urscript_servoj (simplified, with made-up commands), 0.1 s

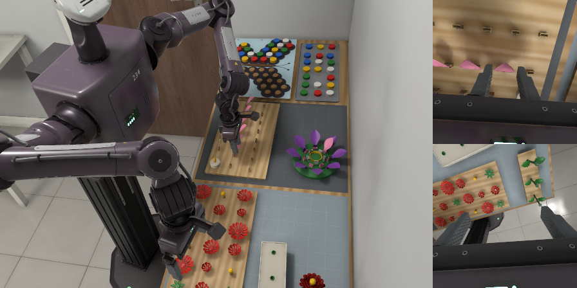R joints -23 135 28 111 -71 37 138, 441 -308 378, 0 0 -100, 0 -100 0, 110. L joints 55 73 -92 128 -63 -33 148, 296 262 71, 8 1 -100, 19 -98 0, 37. Torso joints 795. Base. Camera 756 -654 1191, -35 59 -73, 91 40 -11
right: servoj([-0.3949, 2.3557, 0.4950, 1.9434, -1.2337, 0.6400, 2.4094])
right: rq_move(0)
left: servoj([0.9682, 1.2785, -1.6080, 2.2330, -1.1072, -0.5731, 2.5881])
left: rq_move(168)
set_torso([0.795])
set_base([0.000, 0.000, 0.0000])

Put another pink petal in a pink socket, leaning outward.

left: servoj([0.9478, 1.2685, -1.6207, 2.2071, -1.0684, -0.5859, 2.5495])
left: rq_move(177)
set_base([0.000, 0.000, -0.0001])
